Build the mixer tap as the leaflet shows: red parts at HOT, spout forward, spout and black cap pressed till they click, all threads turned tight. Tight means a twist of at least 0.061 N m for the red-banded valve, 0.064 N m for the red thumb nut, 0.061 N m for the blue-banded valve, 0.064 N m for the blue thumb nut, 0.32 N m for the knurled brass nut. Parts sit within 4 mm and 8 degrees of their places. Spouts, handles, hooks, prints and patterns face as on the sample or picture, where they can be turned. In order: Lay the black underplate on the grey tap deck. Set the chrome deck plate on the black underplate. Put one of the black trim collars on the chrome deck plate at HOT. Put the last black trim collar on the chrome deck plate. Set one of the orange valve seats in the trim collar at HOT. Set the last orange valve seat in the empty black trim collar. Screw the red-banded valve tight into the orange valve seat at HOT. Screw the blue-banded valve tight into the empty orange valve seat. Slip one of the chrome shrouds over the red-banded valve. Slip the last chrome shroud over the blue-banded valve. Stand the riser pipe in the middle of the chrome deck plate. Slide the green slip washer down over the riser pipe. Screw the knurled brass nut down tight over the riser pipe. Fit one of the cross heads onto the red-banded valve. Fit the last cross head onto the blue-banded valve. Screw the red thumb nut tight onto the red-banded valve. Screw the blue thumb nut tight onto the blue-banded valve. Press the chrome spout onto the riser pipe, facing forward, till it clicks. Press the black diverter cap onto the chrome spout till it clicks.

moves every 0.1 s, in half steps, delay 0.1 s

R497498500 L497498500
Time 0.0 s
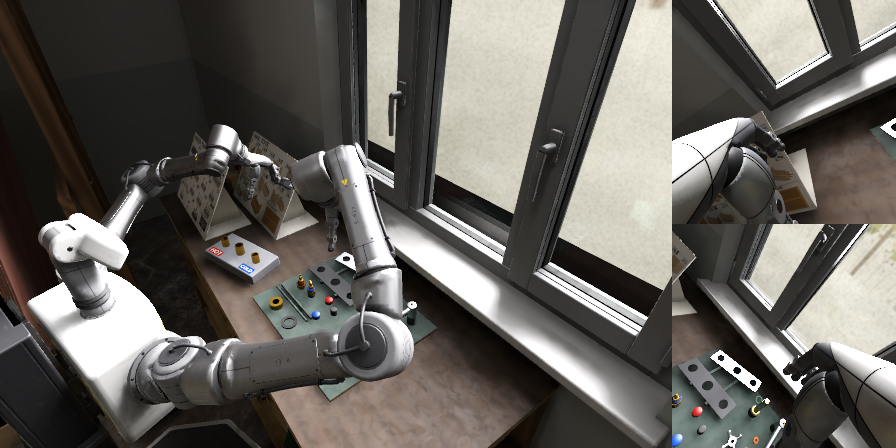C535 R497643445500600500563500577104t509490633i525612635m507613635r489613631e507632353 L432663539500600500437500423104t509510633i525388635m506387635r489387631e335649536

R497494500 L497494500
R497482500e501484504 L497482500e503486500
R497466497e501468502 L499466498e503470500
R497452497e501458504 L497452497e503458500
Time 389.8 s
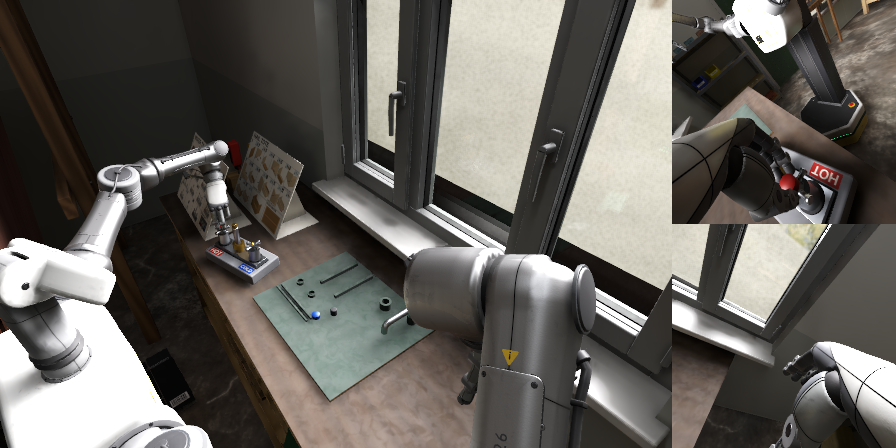C535 R548618328500600500596500527104t509490633i525612635m507613635r489613631e504608247 L388695537502600501495499600017t516467635i526434635m506433635r489453560e350629488

L500498496500598504500t500487496
L498498496500570504500t500487497
L498496496500530504500t500487497
L498498496499508503500t500487497
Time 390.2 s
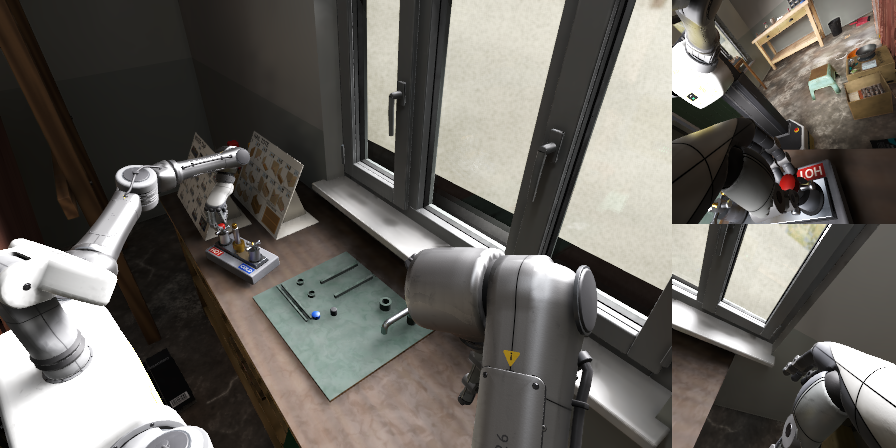C535 R548618328500600501596500527104t509490633i525612635m507613635r489613631e504608247 L388695537501600500536500593017t516467635i526434635m506434635r489453560e356630488

Lt500486496
Lt500486496
Lt500488497i499505499m500504498
L499496498501502502500t500495498i499502499m500502499
L502496499501504502500t500501500i500500499m500499500e518498500
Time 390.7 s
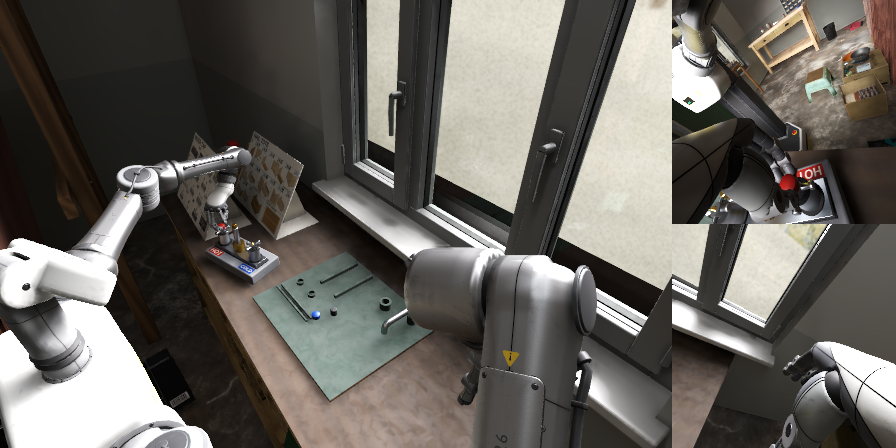C535 R548618328500600501596500527104t509490633i525612635m507613635r489613631e504608247 L388695537501600500537500593018t516467635i526434635m506433635r489453560e357630488

L502496499501504502500i500499500e520494499
Lt500501500
L499496498500486500500t500501500m500499500
L498498496500466500500t500502500i500499500m500498500
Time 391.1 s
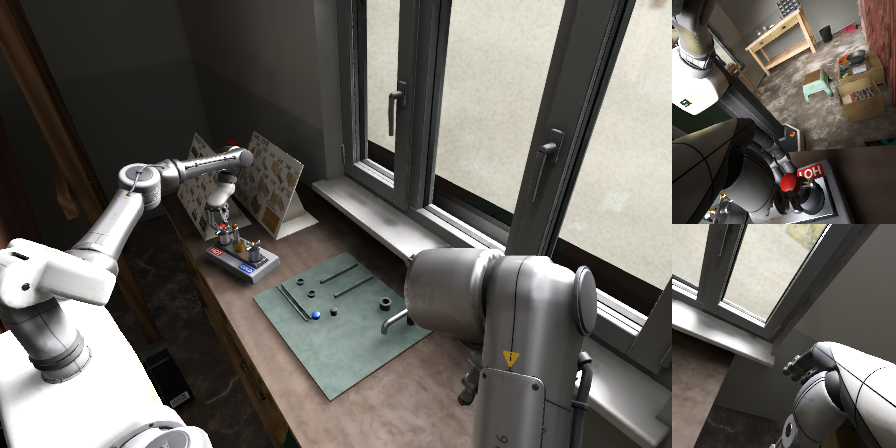C535 R548618328500600501596500527104t509490633i525612635m507613635r489613631e504608247 L389695537500600500535500594021t515469635i526431636m506432635r489453560e359629488

L496498497500440500500t499506500i500495499m500495500r500501502
L496498497500416500500t499506500i499492499m500494500r500502505
L497498499500404500500i499494500m500495500r500501506e450490494
L497498499500400500500r500501506
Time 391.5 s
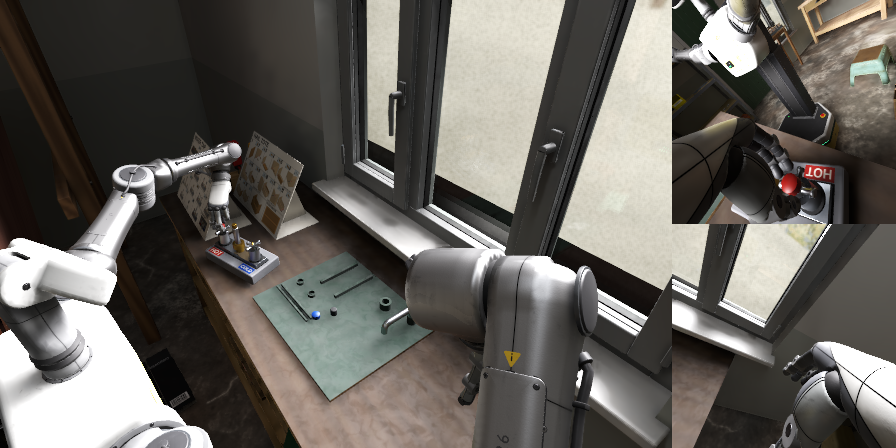C535 R548618328500600501596500527104t509490633i525612635m507613635r489613631e504608247 L389695537499600500478500598033t514475635i526424635m507425635r489455565e351628488

L496496497502398499500r500501505
L496496497501398497500t500500499i500501500r500502504e398468475
L496496497501398497500r500501503
L498496496501400497500
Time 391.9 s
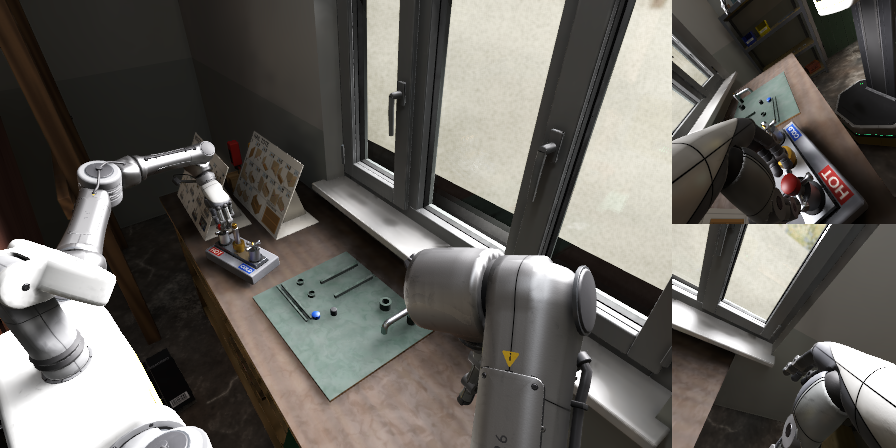C535 R547617328500600501596500527104t509490633i525612635m507613635r489613631e504608247 L389695538498600500412498547034t514475634i525424635m507424635r489456571e330622482

L498498496501400497500
L499498498502398499500e422466456
L498498496502408499500
L498498496503422496500
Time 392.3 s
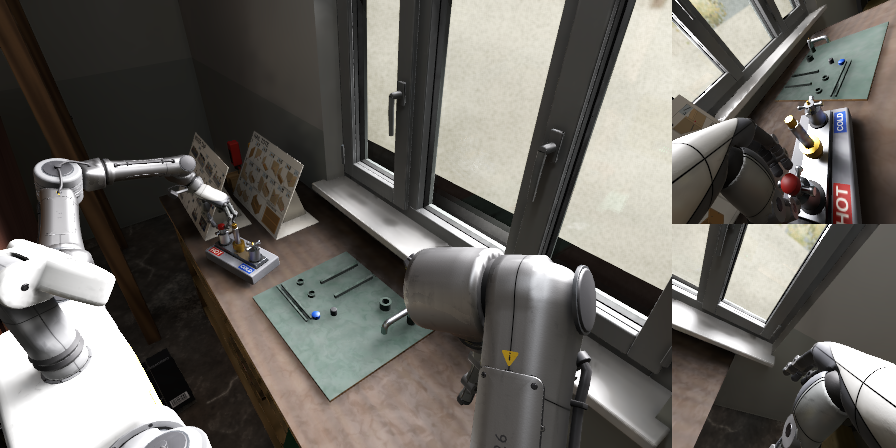C535 R547617328500600501596500527104t509490633i525612635m507613635r489613631e504608247 L388695538498600499401498485034t514475634i525425635m507424635r489456571e313615473

L499498498504430498500
L501498497504432498500
L503498496504434498500
L502498495502434499500
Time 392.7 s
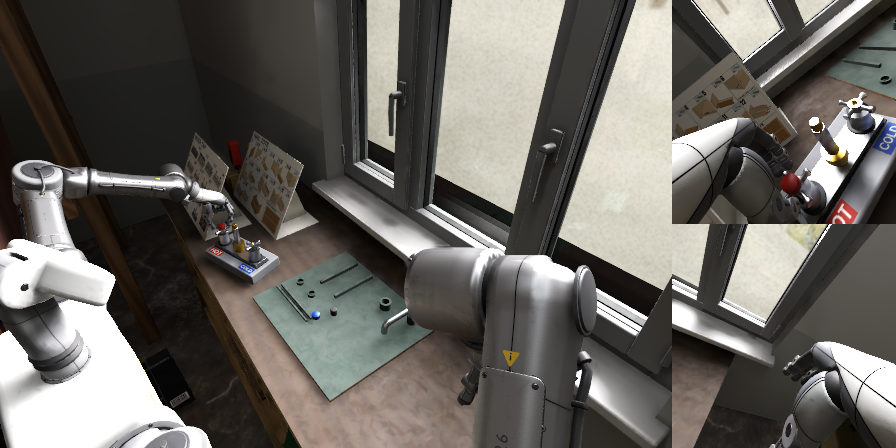C535 R548618328500600501596500527104t509490633i525612635m507613635r489613631e504608247 L388695538499600499422499438034t514475634i525425635m507424635r489456571e306615469

L503498496502428499500
L501498497504418498500
L502498499502410499500
L502498499502404499500e551494530
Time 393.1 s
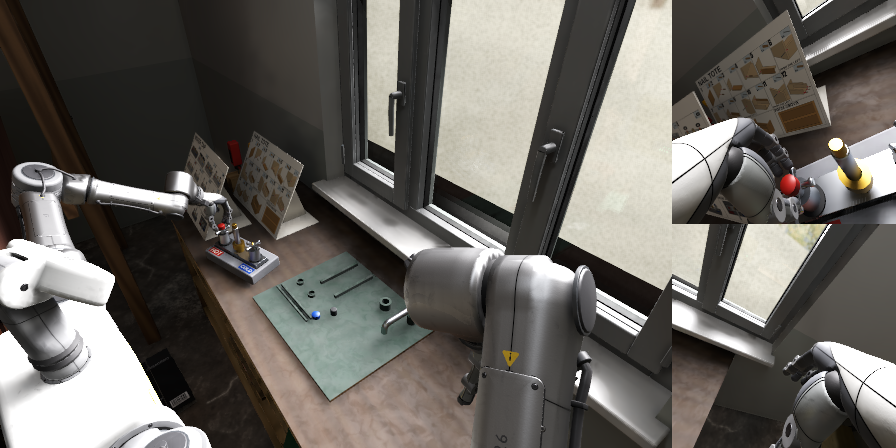C535 R547617328500600501596500527104t509490633i525612635m507613635r489613631e504608247 L389695537500600499471499404034t514475634i525425635m506424635r489456571e307616470

L499498498501400502500
L499496498501400502500
L499500498501400502500
L499500498499400503500e597494537
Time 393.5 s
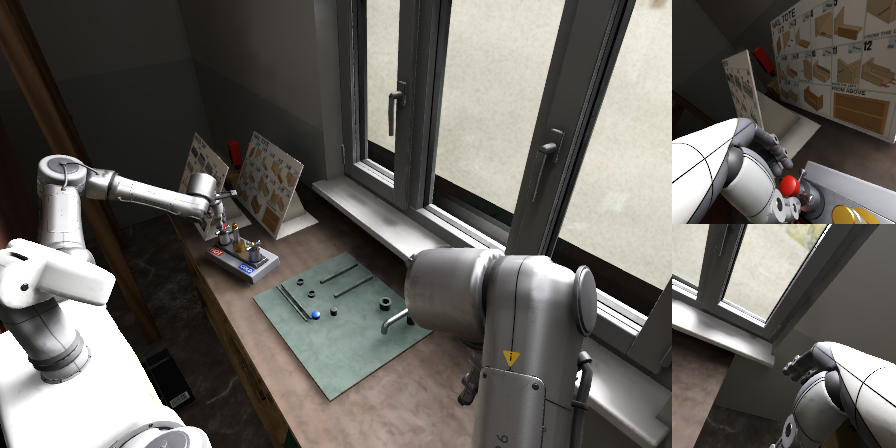C535 R548618328500600501596500527104t509490633i525612635m507613635r489613631e504608247 L389695538501600500544500410034t514475634i525425635m506424635r489456571e322615478

L499498498499400503500
L501496497499400503500
L500498496499422503500
L500500496497462504500
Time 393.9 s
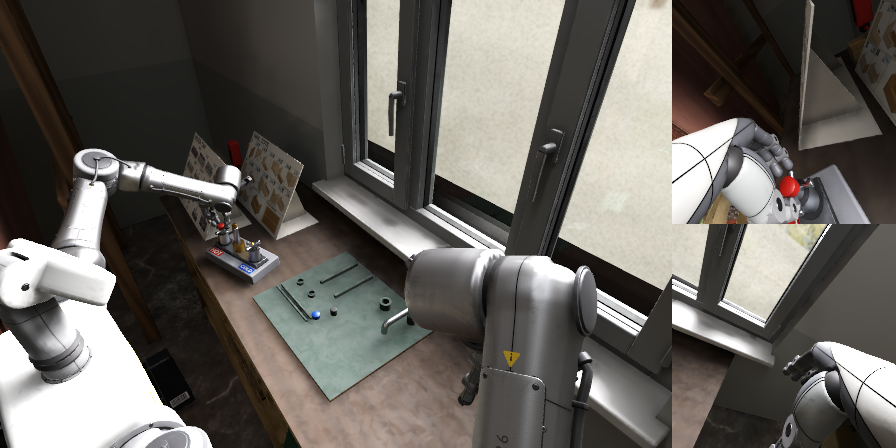C535 R548618328500600501596500527104t509490633i525612635m507613635r489613631e504608247 L389695538500600501591500459034t514475634i525425635m506424635r489456571e339615483

hold
L498498496
hold
hold
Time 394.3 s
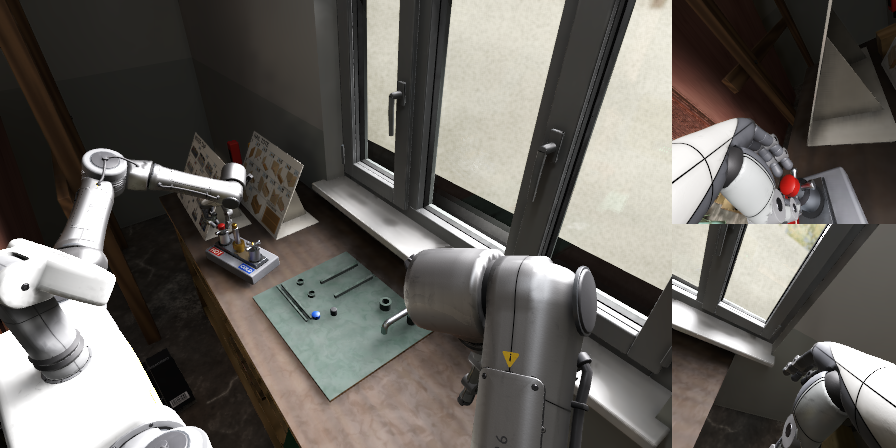C535 R547617328500600501596500527104t509490633i525612635m507613635r489613631e504608247 L389695537499600500593501463034t514475634i525425635m507424635r489456571e341615484

L499500498500502500500i500501500m500502500
Lt501496501i500504500m500505500e502494499
L496500497499504498500i500504500m500505500
L496500497499508498500t501496500i500504500m500505500
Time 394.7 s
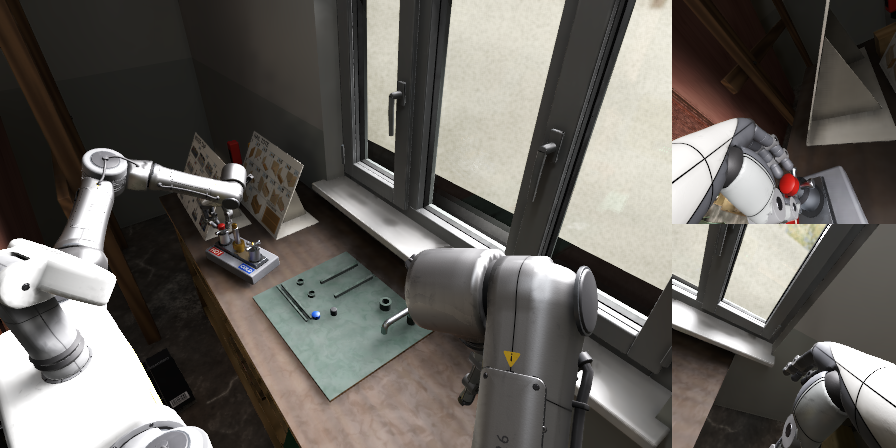C535 R548618328500600501596500527104t509490633i525612635m507613635r489613631e504608247 L389695537500600500592500461027t515472635i525428635m506429635r489456571e341615483

L497498499500516500500t501495500i500504500m500505500
L498498501502526499500t501495500i500504500m500505500
L499498498502554499500i500505500m500503500e458492487
L499500498500584500500t500500499i500505500m500500499
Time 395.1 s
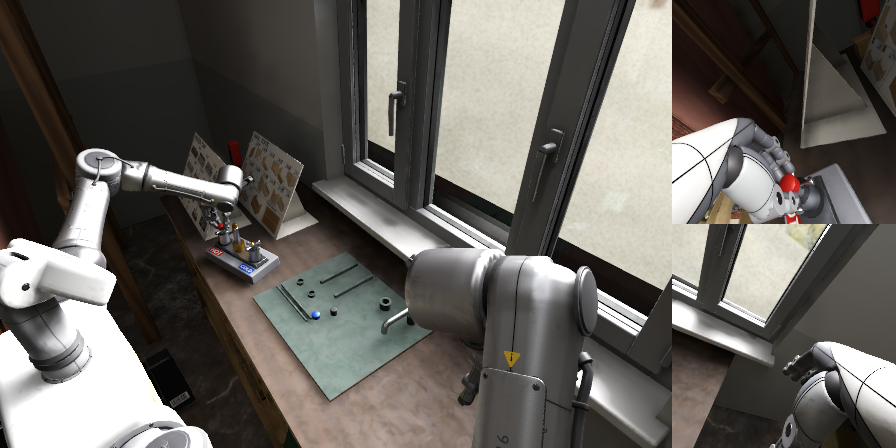C535 R548618328500600501596500527104t509490633i525612635m507613635r489613631e504608247 L389695537499600500575501434020t515468635i526432636m506432636r489456571e335614482

L499500498499598498500t500498499i500500499m500502499
L497500499499600498500t501493498i500501499m500505498r500500499
L499498498499600498500t501488498i499503499m500506498r500500497
L499498498499602498500t501487497i499505499m500506498
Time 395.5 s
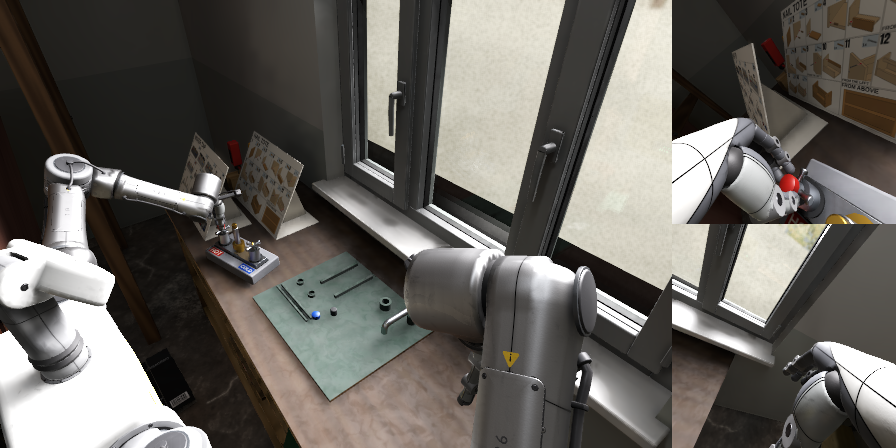C535 R547617328500600501596500527104t509490633i525612635m507613635r489613631e504608247 L389695537499600499518500402018t516468634i526433635m506433635r489456570e317615475

L499498498501600497500t501488497r500500497
L497498499500598496500t501488497m500507498r500500497
L497498499498590496500t501488497r500500497
L499498498499580498500t501489497r500500497e487490488
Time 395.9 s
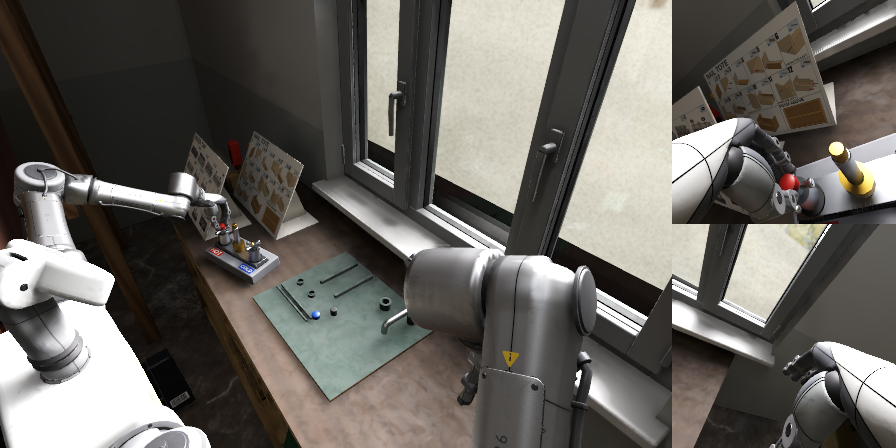C535 R547617328500600501596500527104t509490633i525612635m507613635r489613631e504608247 L389695537499600500448499415017t516467634i525433635m506433636r489456566e305616469

L500498500499574498500t501489497r500499497
L498498501499568498500t501489497r500499497
L497498499499566498500t501488497r500499497
L497498499500566500500t501488497
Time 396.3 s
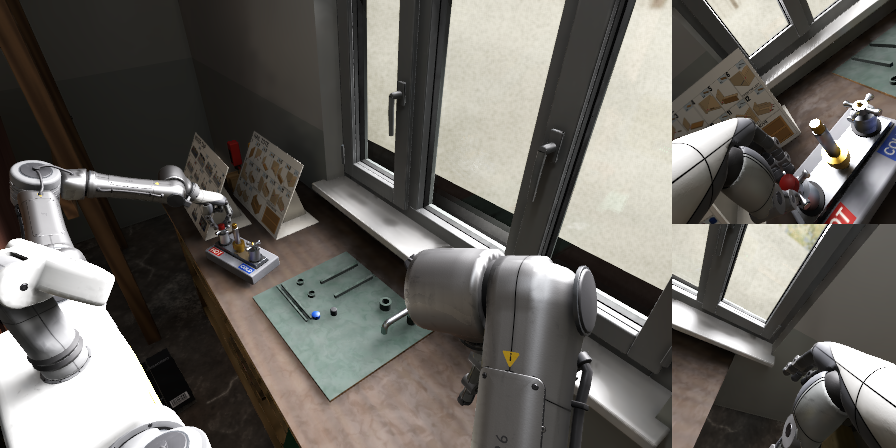C535 R548618328500600501596500527104t509490633i525612635m507613635r489613631e504608247 L388695537499600500412499453017t516467634i525433635m507433636r489455562e307614469

L500498500500572500500t501488497r500499498e534518528
L499498498498580501500t501489497
L499498498497588499500t501488497r499499499
L501498497498596501500t501488497
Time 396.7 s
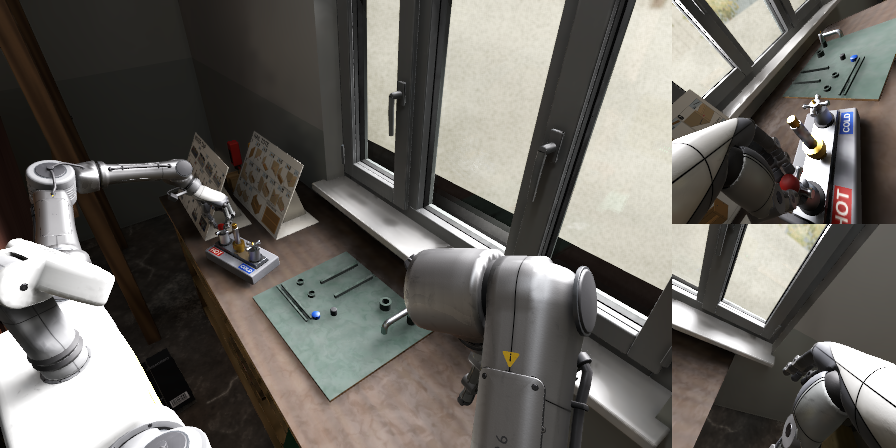C535 R547617328500600501596500527104t509490633i525612635m507613635r489613631e504608247 L388695537500600501402500518017t516467634i525433635m507434636r489454560e315618476

L501498497498600501500t501488497
L501500497498602501500t501488497e606540547
L499500498498602501500t501488497
L499498498499602503500t501488497
